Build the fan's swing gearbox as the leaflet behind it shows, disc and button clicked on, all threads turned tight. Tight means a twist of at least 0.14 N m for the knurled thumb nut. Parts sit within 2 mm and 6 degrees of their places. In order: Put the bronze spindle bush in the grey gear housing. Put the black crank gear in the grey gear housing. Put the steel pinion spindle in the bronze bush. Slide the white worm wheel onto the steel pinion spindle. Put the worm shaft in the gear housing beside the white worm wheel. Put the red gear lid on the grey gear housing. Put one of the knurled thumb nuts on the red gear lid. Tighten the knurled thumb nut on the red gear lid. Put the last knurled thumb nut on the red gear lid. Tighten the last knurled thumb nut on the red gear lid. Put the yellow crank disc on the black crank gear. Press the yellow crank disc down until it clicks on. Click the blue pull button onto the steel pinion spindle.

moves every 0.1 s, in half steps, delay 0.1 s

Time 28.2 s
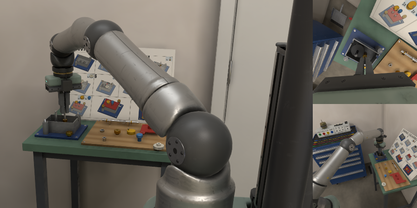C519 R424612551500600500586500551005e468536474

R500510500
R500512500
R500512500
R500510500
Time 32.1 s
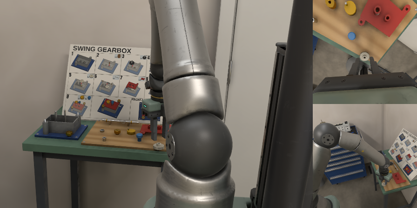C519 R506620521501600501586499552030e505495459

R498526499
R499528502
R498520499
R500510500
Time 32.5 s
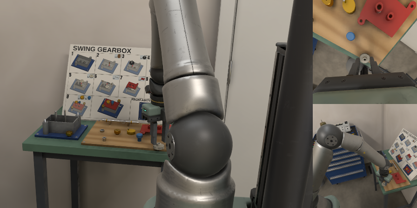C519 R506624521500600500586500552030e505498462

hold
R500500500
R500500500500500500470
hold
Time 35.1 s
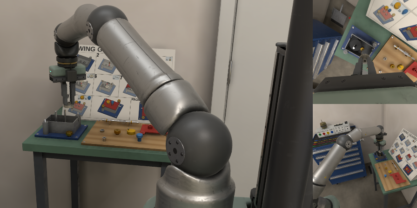C519 R426604550500600500586500552013e470531472

R490514506
hold
hold
R500500500
hold
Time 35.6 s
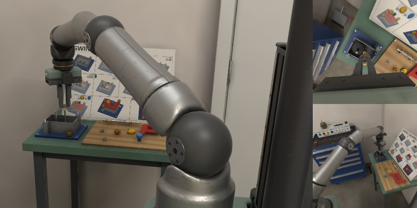C519 R424605551500600500586500552013e469533473

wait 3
R500502500
R500504500
R500508500
R500510500
R500510500
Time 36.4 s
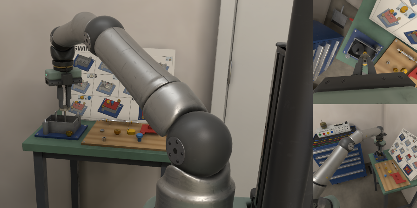C519 R424607551500600500586500552013e469534473

R500510500
R500512500
R500512500
R500512500
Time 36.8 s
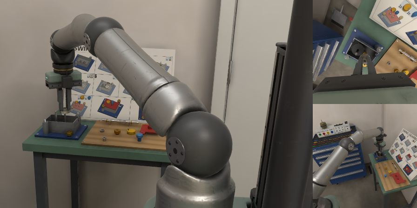C519 R424609551500600500586500552013e469535473

R500512500
R500512500
R500512500
R500512500
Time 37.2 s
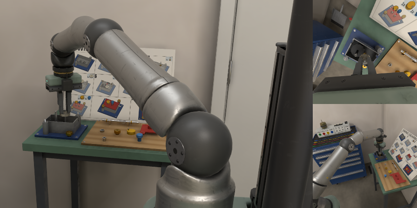C519 R424612551500600500586500552013e468536473

R500510500
R500510500
R500512500
R500512500
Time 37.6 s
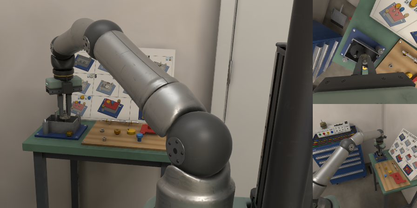C519 R424615551500600500586500552013e468537474

R500510500
R500510500
R500510500
R500512500
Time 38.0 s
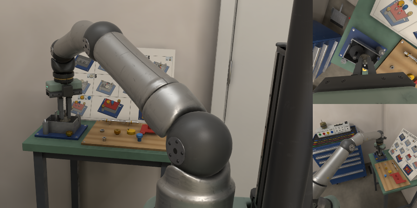C519 R424617551500600500586500552013e468537474

R500510500
R500508500
R500504500
hold
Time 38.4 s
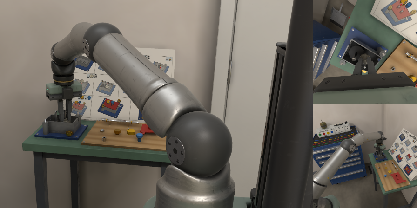C519 R424619551500600500586500552013e468538474

R500500500500500500510
hold
hold
hold
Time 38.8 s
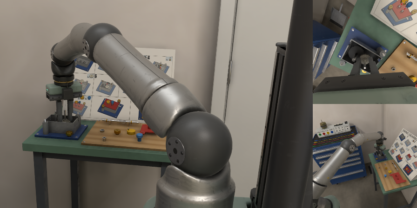C519 R424619551500600500586500552023e468538474

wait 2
R500472500
R502440501
R514418504500494500500
R530418508500486500500
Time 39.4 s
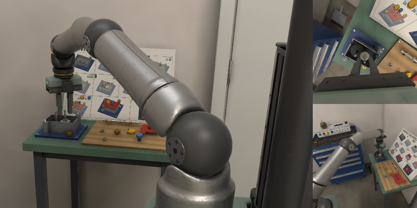C519 R427605551500600500584500554023e469533473

R556450514500476500500
R575490518500468500500
R586514522500464500500
R586522522500462500500
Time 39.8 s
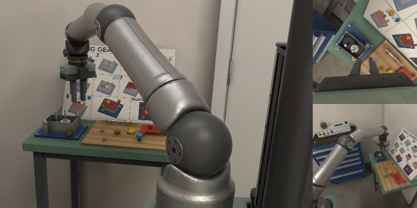C519 R441603555500600500571500571023e478526474

R585528521500462500500
R585530521500464500500
R586528520500464500500
R587528521501462498500
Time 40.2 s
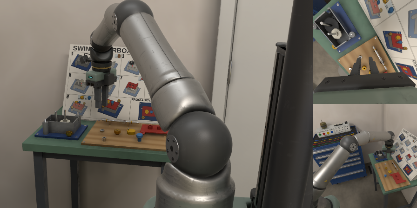C519 R460609560499600500548500588023e488523478

R586528522501462498500
R585530521500464500500
R580528521500466500500
R571528518500468500500
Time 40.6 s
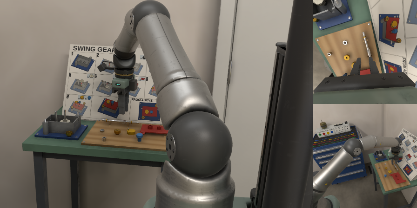C519 R480616565500600500519500598023e498525482

R549528512500478500500
R528526507500488500500
R512514503
hold
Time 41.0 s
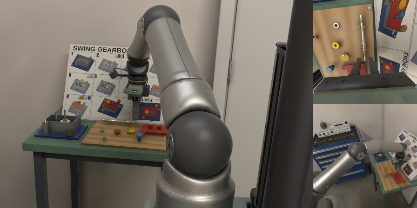C519 R486620566499600500510500599023e502527484

R500500500
hold
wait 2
R500512500500498500500
R502526501
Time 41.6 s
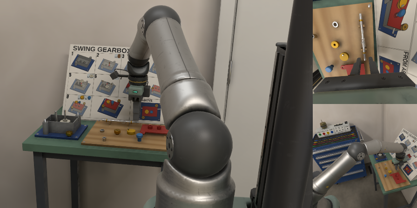C519 R486621566500600500510500599023e502527484

R502528501498498499500
R500520500
R500510500
hold
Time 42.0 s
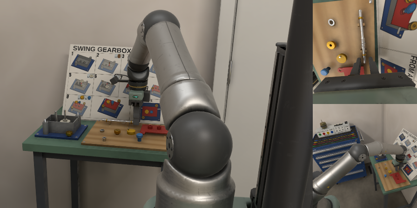C519 R486625567500600500509500600023e502530486

hold
R500500500500500500477
hold
hold
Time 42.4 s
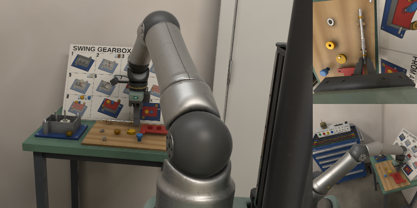C519 R486626567500600500509500600007e502530486

hold
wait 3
R500474500
R496448500
R473436494
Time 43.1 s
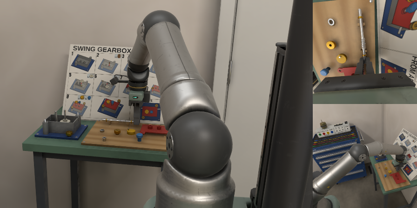C519 R486622567500600500509500600007e502528484

R449442489
R427464483
R413486479
R405498477500502500500
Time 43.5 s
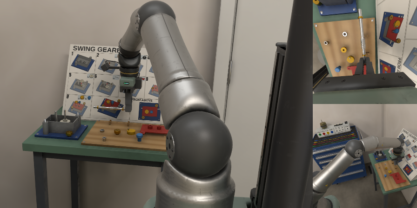C519 R474612564500600500509500600007e495524481

R403500476
R403500476
R406502478
R414506480
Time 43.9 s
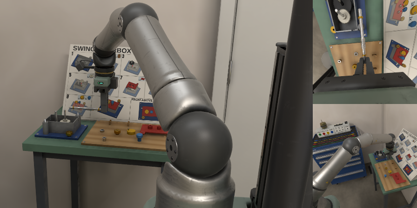C519 R452612558501600500510500599007e484527479

R428514484
R455522490
R478524494
R492514498
